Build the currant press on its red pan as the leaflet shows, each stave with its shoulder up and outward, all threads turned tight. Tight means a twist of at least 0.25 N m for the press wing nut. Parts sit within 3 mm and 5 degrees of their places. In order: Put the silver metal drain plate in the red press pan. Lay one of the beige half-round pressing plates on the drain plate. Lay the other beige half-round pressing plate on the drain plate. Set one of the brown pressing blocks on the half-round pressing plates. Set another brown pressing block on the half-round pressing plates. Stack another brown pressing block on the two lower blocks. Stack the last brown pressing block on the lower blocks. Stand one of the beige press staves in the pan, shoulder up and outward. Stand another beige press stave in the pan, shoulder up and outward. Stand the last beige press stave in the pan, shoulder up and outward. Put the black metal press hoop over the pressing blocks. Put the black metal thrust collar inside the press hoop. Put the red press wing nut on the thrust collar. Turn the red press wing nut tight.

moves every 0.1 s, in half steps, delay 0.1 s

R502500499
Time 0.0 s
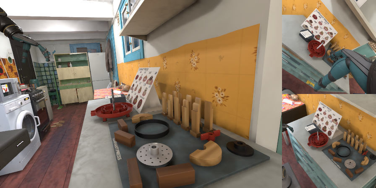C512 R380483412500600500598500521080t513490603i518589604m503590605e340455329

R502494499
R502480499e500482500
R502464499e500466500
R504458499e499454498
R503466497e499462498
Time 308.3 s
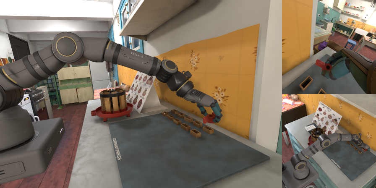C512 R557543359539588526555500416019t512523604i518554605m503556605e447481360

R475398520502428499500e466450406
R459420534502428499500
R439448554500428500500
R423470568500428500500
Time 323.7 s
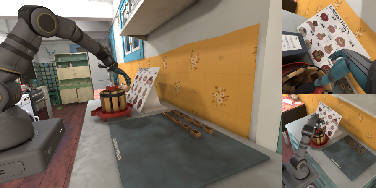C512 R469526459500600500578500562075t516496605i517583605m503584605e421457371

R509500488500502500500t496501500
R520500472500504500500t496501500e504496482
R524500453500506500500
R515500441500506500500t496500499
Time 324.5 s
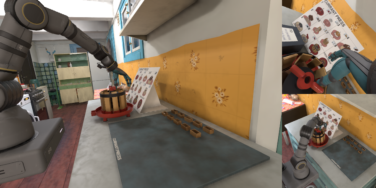C512 R470526447501600500581499558072t511498605i517583605m503584605e417453365

R446498492500506500500t499495499
R447500513500506500500
R458500519500506500500t502495499
R474500516
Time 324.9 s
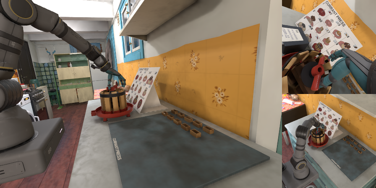C512 R462526446501600500583499555075t509496604i517583605m503584605e410450363

Rt504497499
Rt505498500
hold
Rt506499501
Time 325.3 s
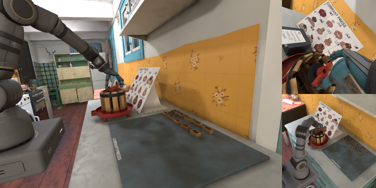C512 R459526448500600500584499554078t510493604i517583605m503584605e410450364

Rt506500501
Rt506501501
Rt505502501
R495500498500482500500t502506501i500495500m500495500
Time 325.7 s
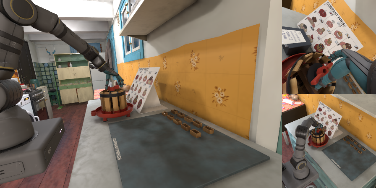C512 R459526448500600500584500554078t513492604i517583605m503584605e410450364

R481502494498446501500t500511500m500490500
R474504492498426501500t500512500i500495500m500495500
R480502492500440500500t500505500i500496500m500495500
R492500496502478499500t500503500i500495500m500497500
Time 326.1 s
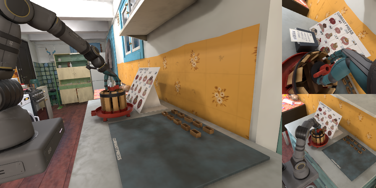C512 R456527447500600499566501575061t513503605i517578605m503576605e409450361

R500500500500524500500t500504500i500497500
R503498501500558500500t500499500i500499500m500499500
R503498501500576500500t500502500i500498500m500499500
R504496501502582499500t500499500i500499500
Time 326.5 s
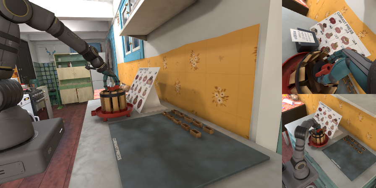C512 R455527447499600499575501567056t513505605i517574605m503574605e408449361

R504496501502584499500t501499500i501500500
R506496500499584498500t501504500i500497500m500498500e523518541
R506498500499584498500t502510500i500494500m500496500
R506498498499584498500t502513500i500492500m499495500
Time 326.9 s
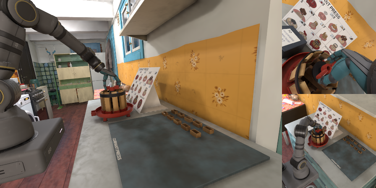C512 R456527447499600500598501519054t510505605i518571605m504574606e410452369

R506498498500584500500t503510500i500495500m499496500
R506498498500584500500t503505500i499500500m499498499
R506500498500584500500t503501500i500503500
R505500496499574498500t504500500i500504500m499499499
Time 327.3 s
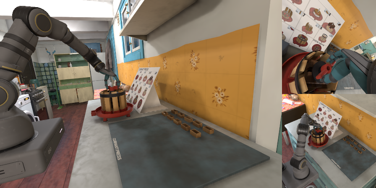C512 R457527448499600500597501477048t509510605i517567605m505573606e413456376

R503500497499550498500t504499500i500504500
Ri500503500
Rt506499500m498499500
hold
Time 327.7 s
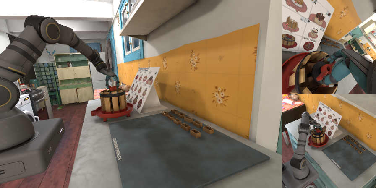C512 R457527447500600500588500452051t507508604i517571605m506573605e415460383

Rt506499501i500501500
R499498498500508500500m498500500
R501498496501524502500t506498501
R501498496501540502500
R502498495498550501500
R501498496498548501500
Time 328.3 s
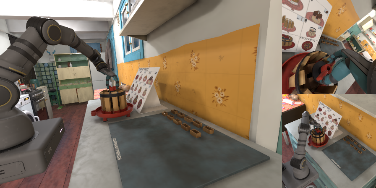C512 R457527447500600501583501444053t507507604i517572605m506574605e416462385

hold
R499498496500518500500t507502500i500497500m497494500
hold
hold
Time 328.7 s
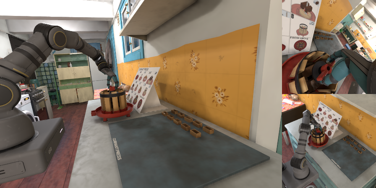C512 R457527447500600500570500429053t506507604i517572605m507574605e417466389

R499498498
hold
hold
R499498498500494500500t507501501m498496500
R499498498500482500500t507498501i500503500m498499500
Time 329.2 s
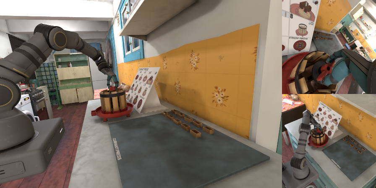C512 R457527447500600500570500429051t506507604i517570605m507573606e417466389

R499498498500466500500t507495501i500506500m499503500e499480473
R497492497501458502500t506494501i500508500m499504500
R493464492501460502500t504494500m498505499
R484434480500466500500t502497500m497503500
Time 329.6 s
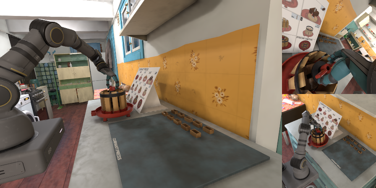C512 R457526447500600500582500443060t512502605i518576606m506576606e417463386

R463426452500460500500t500499500m498501500
R441442424500446500500m499500500
R427460405500436500500
R427472405500438500500
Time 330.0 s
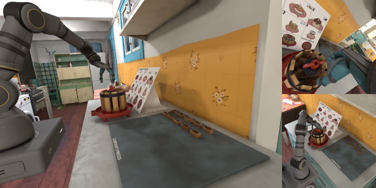C512 R450516439500600500594500467064t513501605i518578606m503578605e409453373

R442480423500450500500
R459486445498464501500
R478490468498480501500
hold
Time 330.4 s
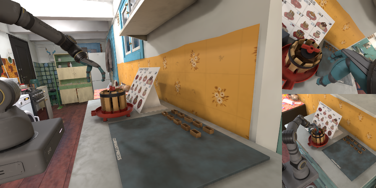C512 R440512427501600500600499495064t513501605i518578606m503578605e387446355

hold
hold
hold
hold
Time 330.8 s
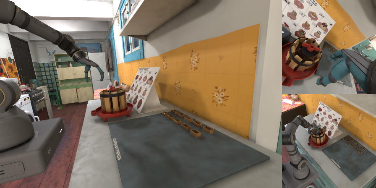C512 R440512426500600500600500497064t513501605i518578606m503578605e384446353

hold
hold
hold
hold
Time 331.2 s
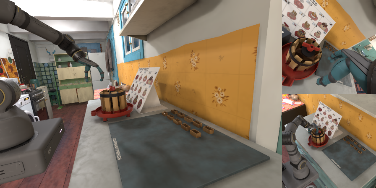C512 R440512426500600500600500497064t513501605i518578606m503578605e384446353

hold
hold
hold
hold
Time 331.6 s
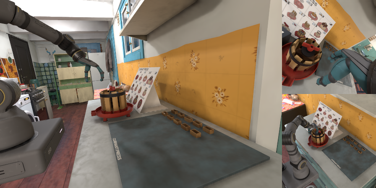C512 R440512426500600500600500497064t513501605i518578606m503578605e384446353

done
